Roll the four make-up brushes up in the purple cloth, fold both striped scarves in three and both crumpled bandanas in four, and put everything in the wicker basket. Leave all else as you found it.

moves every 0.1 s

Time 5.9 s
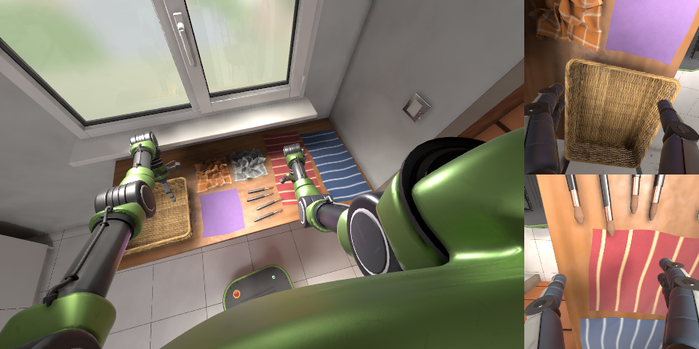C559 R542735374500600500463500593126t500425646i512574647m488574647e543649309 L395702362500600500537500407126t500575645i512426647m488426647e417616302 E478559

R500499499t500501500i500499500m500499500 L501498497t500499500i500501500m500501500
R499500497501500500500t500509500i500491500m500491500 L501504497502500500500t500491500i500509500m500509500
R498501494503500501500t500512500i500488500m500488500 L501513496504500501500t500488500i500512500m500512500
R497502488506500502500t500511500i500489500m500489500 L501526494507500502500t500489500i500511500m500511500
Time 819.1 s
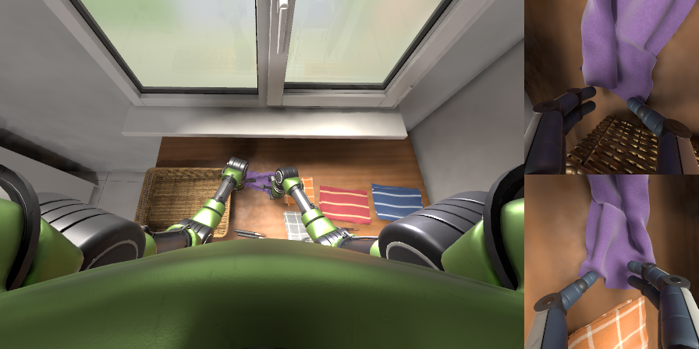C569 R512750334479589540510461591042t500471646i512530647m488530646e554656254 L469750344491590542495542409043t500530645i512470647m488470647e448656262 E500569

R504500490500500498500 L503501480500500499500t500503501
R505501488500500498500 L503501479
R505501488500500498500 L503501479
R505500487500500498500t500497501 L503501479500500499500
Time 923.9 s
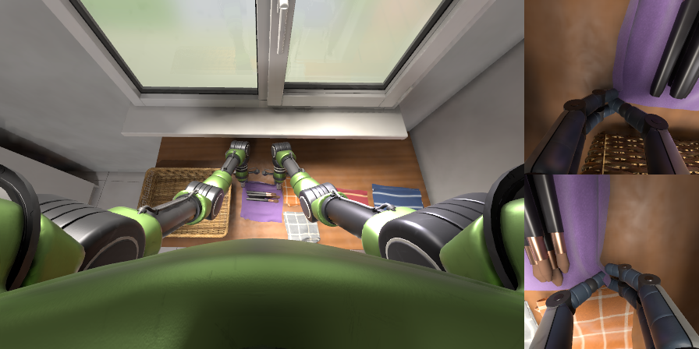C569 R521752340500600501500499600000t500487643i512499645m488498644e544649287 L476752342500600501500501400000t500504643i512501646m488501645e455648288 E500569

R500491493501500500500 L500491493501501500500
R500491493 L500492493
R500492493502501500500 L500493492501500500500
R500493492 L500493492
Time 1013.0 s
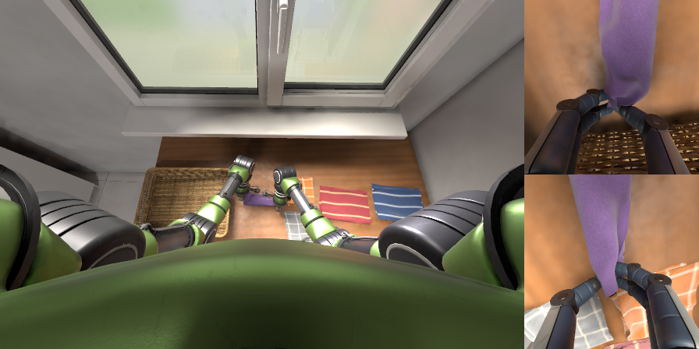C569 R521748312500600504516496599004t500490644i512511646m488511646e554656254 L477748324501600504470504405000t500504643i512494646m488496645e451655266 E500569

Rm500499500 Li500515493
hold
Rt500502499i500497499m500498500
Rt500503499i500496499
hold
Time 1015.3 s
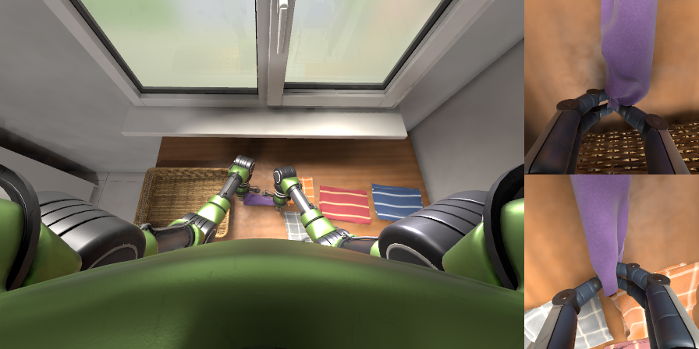C569 R521748312500600504516496599001t500492644i512510646m488509646e554656254 L477748324501600504470504405000t500504643i512494646m488496645e451655267 E500569

Ri500494498
hold
Rm500496498
Rt500506498
Rm500495498
hold
Rt500506497i500493497
hold
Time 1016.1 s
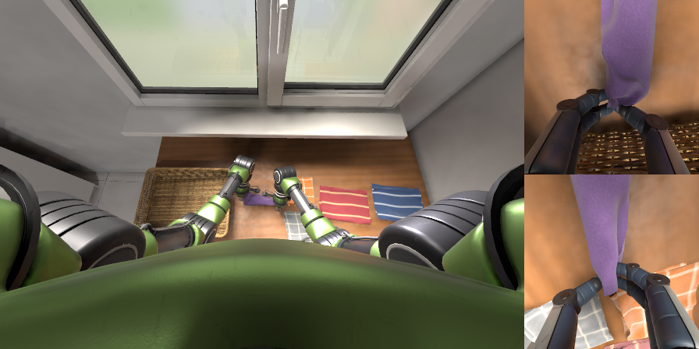C569 R521748312500600504516496599000t500492645i512510646m488509646e554656254 L477748324501600504470504405000t500504643i512494646m488496645e451655267 E500569

hold
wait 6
Lt500494496i500506497m500503498
Lt500517502i500484501m500481502
Lt500532504i500472502m500468503
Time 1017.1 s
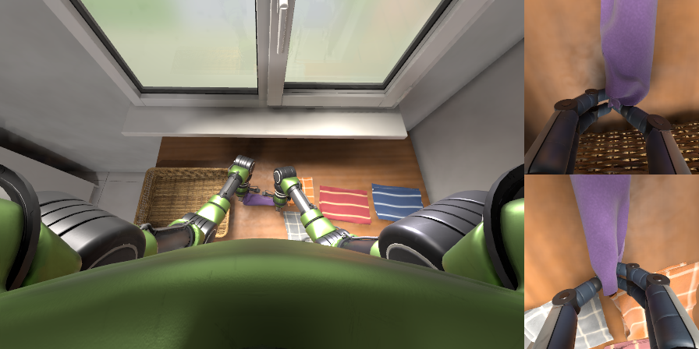C569 R521748312500600504516496599000t500492644i512509646m488509646e554656254 L477748324501600504470504405006t500511644i512488646m488488646e451655267 E500569

Lt500537503i500465501m500462501
Lt500529501i500472500m500472500
Lt500515499i500484499m500485499
hold
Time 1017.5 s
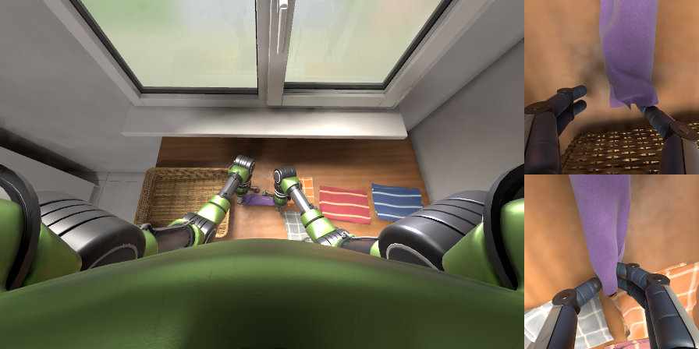C569 R521748312500600504516496599000t500492644i512509646m488509646e554656254 L477748324501600504470504405072t500545646i512457647m488456647e451655266 E500569

hold
hold
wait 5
L499499499
R500500499500500501500 L498500498500499499500
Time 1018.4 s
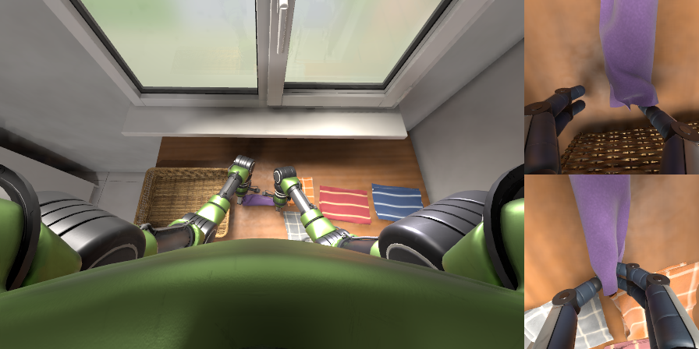C569 R521748312500600504516496599000t500492644i512509646m488509646e554656254 L477748324501600504470504405074t500546646i512455647m488455647e450655266 E500569

R500500499500500502500 L497500497500498499500
R500499499500500503500 L497500495500497498500
R500499499500500503500 L498500494500497498500
R501499499500500503500 L498500493500497498500
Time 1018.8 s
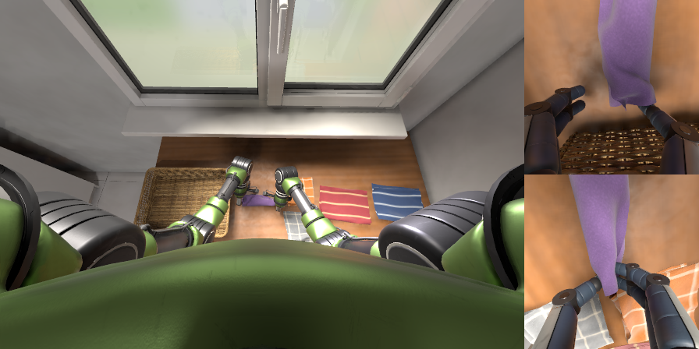C569 R521748312497600504516497599000t500492644i512509646m488509646e555656254 L476748323503600504474505404074t500546646i512455647m488455647e450656265 E500569

R501500499500500503500 L499501492499497498500
R501500500500500504500i500494498 L499501491499497498500
R500500500501500504500 L500500492500497498500
R500499499500500504500 L500500493500497498500
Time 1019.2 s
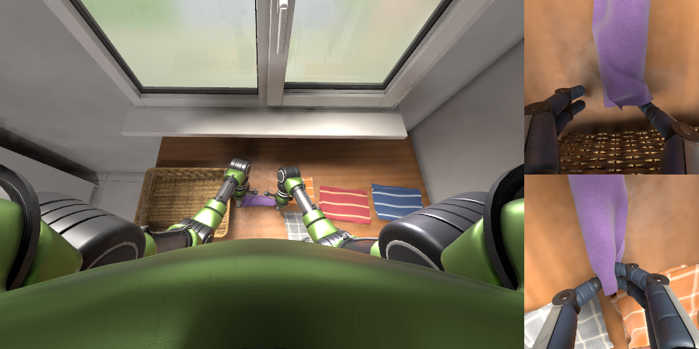C569 R521748312493600504516497599000t500492644i512508646m488509646e555656253 L476749320505600504477505403074t500546646i512455647m488455647e448656262 E500569

R500499499500500503500 L500500494
R501499499500500503500t500505498 L500501495500498498500
R501500499500500504500 L502502497
R500500499500500504500 L503502498500498498500
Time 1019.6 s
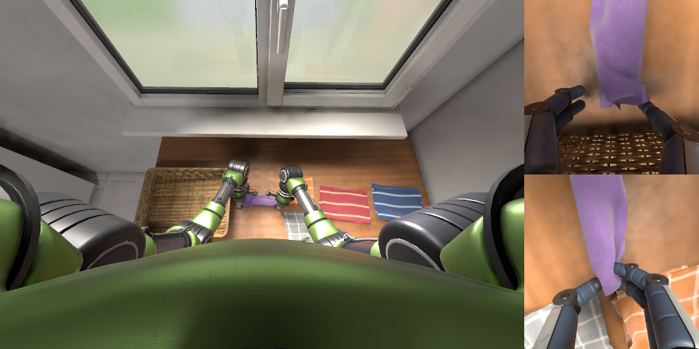C569 R521748312488599504516498599000t500493644i512508646m488507645e555656252 L476749319507600504479505402074t500546646i512455647m488455647e448656261 E500569

R500500499500500504500 L505502498
R500499499500500504500 L507502498499498498500
R501499499500500504500 L508502498
R501499500501500504500 L508502499
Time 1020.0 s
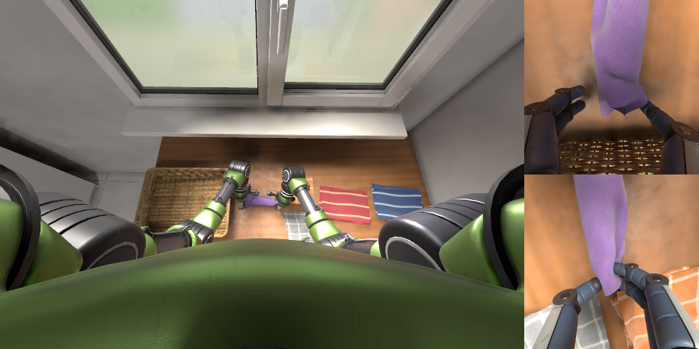C569 R521748312484599504516499599000t500493644i512508646m488507645e555656252 L479750318509600503481505402074t500546646i512455647m488455647e448656262 E500569

R500500500501500503500 L507502499500499499500
R500500499500500503500 L507502499500499498500
R500500499500500503500 L506503498
R500499499500500503500 L506503498
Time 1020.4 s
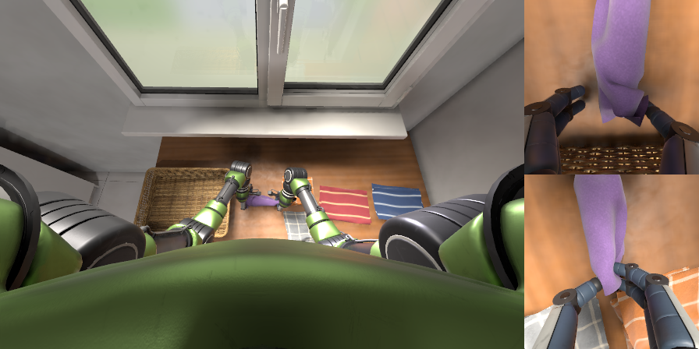C569 R521748312480598504516499599000t500493644i512508646m488507645e555656251 L481751318511599503482505402074t500546646i512455647m488455647e449656263 E500569

R500499499500500503500 L506502498499500499500
R500499499500500503500 L507502498
R500500499500500503500 L506502498
R501500499500500503500 L506502498500500499500
